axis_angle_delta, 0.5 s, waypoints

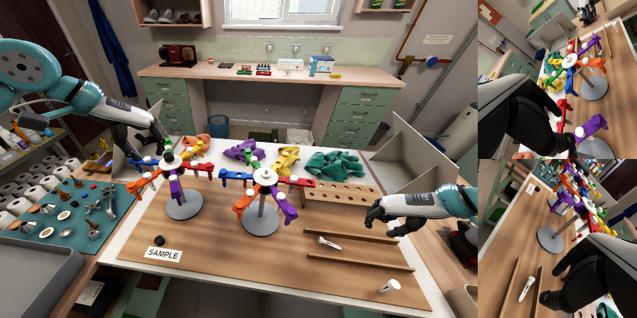R 397 -306 215, 0 0 -100, 37 93 0, 17, tips 15 24 125, 15 69 126, 6 44 75. L 421 268 370, 1 0 -100, -54 84 0, 18, tips 15 -24 124, 15 -70 125, 6 -43 74. Base. Head 8 41. Camera 133 12 631, 75 10 -65, 14 -99 0

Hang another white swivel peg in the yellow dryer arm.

right position: -7.2 -6.8 -10.3; rotation: 0.04 0.06 1.00 4.9; gripper: 1.8; thumb: 0.0 0.0 0.0; index: 0.0 0.0 0.0; middle: 0.0 0.0 0.0
left position: 0.0 0.0 0.0; thumb: 0.0 0.0 0.0; index: 0.0 0.0 0.0; middle: 0.0 0.0 0.0
base: 0.0 0.0 0.0
